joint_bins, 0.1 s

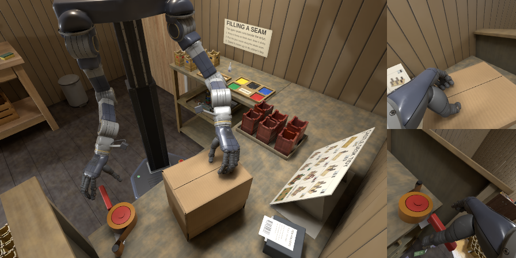R joints 16 -8 -14 101 -36 -57 59, 450 -301 108, 22 -6 -97, 63 -75 19, 96, tips 53 -12 118, 21 102 125, 4 104 125, -13 105 121, -28 103 103. L joints 29 41 -49 81 29 -58 37, 637 111 252, 15 -41 -90, -99 -11 -12, 48, tips 15 -16 124, 21 -78 125, 3 -78 125, -12 -79 122, -27 -81 109. Torso joints 743. Base. Camera 1053 -128 862, -69 26 -67, 39 92 -3

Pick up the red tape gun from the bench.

128 128 128 128 128 128 128 255 127 128 128 128 128 128 128 128 128 128 128 128 128 128 128 128 128 128 128 128 128 128 126 128 128 128 128 128 128 128 128 128 128 128 128 128 128 128 128 128 128 128
